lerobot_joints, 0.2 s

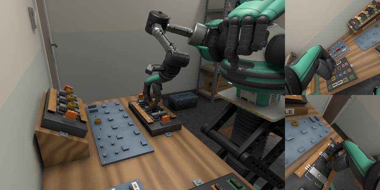R joints 118 27 -113 114 87 -106 159, 429 -127 73, 1 -2 -100, 23 -97 2, 21, tips 14 27 124, 24 63 125, 6 63 125, -10 43 56, -22 42 51. L joints 126 73 -78 123 89 -93 50, 431 244 305, 0 0 -100, -100 1 0, 0, tips 21 -44 81, 17 -48 125, 6 -43 74, -10 -40 66, -22 -38 60. Torso joints 223. Base. Camera 736 500 387, -36 -85 -38, -92 39 0
{"right_j1.pos": 117.9, "right_j2.pos": 27.1, "right_j3.pos": -113.0, "right_j4.pos": 113.9, "right_j5.pos": 86.7, "right_j6.pos": -106.3, "right_j7.pos": 158.7, "right_grip.pos": 22, "right_thumb_x.pos": 13.6, "right_thumb_y.pos": 27.2, "right_thumb_z.pos": 124.0, "right_index_x.pos": 24.0, "right_index_y.pos": 63.3, "right_index_z.pos": 125.1, "right_middle_x.pos": 6.1, "right_middle_y.pos": 63.0, "right_middle_z.pos": 125.1, "right_ring_x.pos": -9.9, "right_ring_y.pos": 42.6, "right_ring_z.pos": 56.1, "right_little_x.pos": -21.7, "right_little_y.pos": 41.5, "right_little_z.pos": 50.7, "left_j1.pos": 125.7, "left_j2.pos": 72.9, "left_j3.pos": -78.5, "left_j4.pos": 123.4, "left_j5.pos": 88.8, "left_j6.pos": -92.8, "left_j7.pos": 49.5, "left_grip.pos": 0, "left_thumb_x.pos": 20.8, "left_thumb_y.pos": -43.7, "left_thumb_z.pos": 80.6, "left_index_x.pos": 17.2, "left_index_y.pos": -47.9, "left_index_z.pos": 124.6, "left_middle_x.pos": 6.1, "left_middle_y.pos": -43.3, "left_middle_z.pos": 74.1, "left_ring_x.pos": -9.9, "left_ring_y.pos": -40.0, "left_ring_z.pos": 66.5, "left_little_x.pos": -22.4, "left_little_y.pos": -38.4, "left_little_z.pos": 60.0, "t1.pos": 222.7, "forward.pos": 0.0, "left.pos": 0.0, "turn_left.pos": 0.0}

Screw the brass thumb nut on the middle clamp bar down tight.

{"right_j1.pos": 119.3, "right_j2.pos": 30.1, "right_j3.pos": -113.7, "right_j4.pos": 119.4, "right_j5.pos": 80.2, "right_j6.pos": -102.6, "right_j7.pos": 148.4, "right_grip.pos": 25, "right_thumb_x.pos": 14.6, "right_thumb_y.pos": 25.9, "right_thumb_z.pos": 123.9, "right_index_x.pos": 24.0, "right_index_y.pos": 65.3, "right_index_z.pos": 125.1, "right_middle_x.pos": 6.1, "right_middle_y.pos": 64.0, "right_middle_z.pos": 125.1, "right_ring_x.pos": -10.1, "right_ring_y.pos": 42.8, "right_ring_z.pos": 56.0, "right_little_x.pos": -21.0, "right_little_y.pos": 40.7, "right_little_z.pos": 51.2, "left_j1.pos": 125.7, "left_j2.pos": 73.0, "left_j3.pos": -78.4, "left_j4.pos": 123.5, "left_j5.pos": 88.9, "left_j6.pos": -92.8, "left_j7.pos": 49.6, "left_grip.pos": 0, "left_thumb_x.pos": 21.2, "left_thumb_y.pos": -43.8, "left_thumb_z.pos": 80.5, "left_index_x.pos": 17.0, "left_index_y.pos": -48.0, "left_index_z.pos": 124.7, "left_middle_x.pos": 6.1, "left_middle_y.pos": -43.3, "left_middle_z.pos": 74.0, "left_ring_x.pos": -9.9, "left_ring_y.pos": -40.0, "left_ring_z.pos": 66.4, "left_little_x.pos": -22.4, "left_little_y.pos": -38.4, "left_little_z.pos": 59.9, "t1.pos": 222.7, "forward.pos": 0.0, "left.pos": 0.0, "turn_left.pos": 0.0}
